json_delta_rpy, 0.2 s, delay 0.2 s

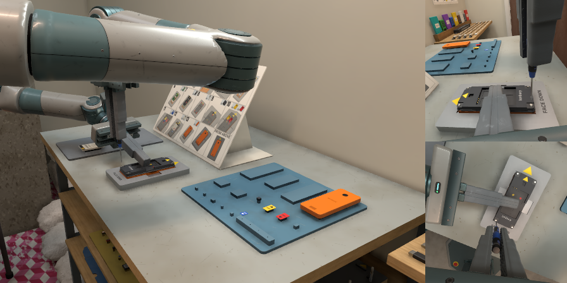R 459 -178 120, 0 0 -100, -19 -98 0, 13. L 505 -216 40, -27 -90 -33, -96 29 0, 0. Base. Camera -183 -811 402, 82 47 -33, 50 -87 0

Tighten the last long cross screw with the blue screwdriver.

{"right": {"position": {"x": -0.3, "y": -0.4, "z": -0.1}, "rotation": {"roll": 0.0, "pitch": 0.0, "yaw": 1.1}, "grip": 0.00}}
